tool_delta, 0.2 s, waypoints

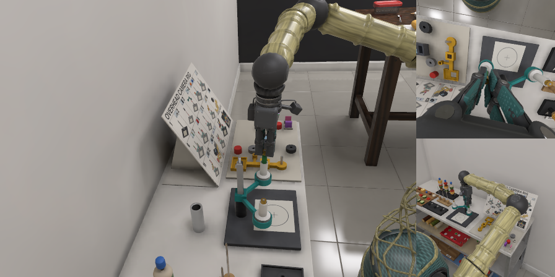R 113 559 778, -4 100 3, -29 2 -96, 8. Camera 1529, -4 55 83, 100 8 0

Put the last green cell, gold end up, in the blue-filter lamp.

R500500520500500500497
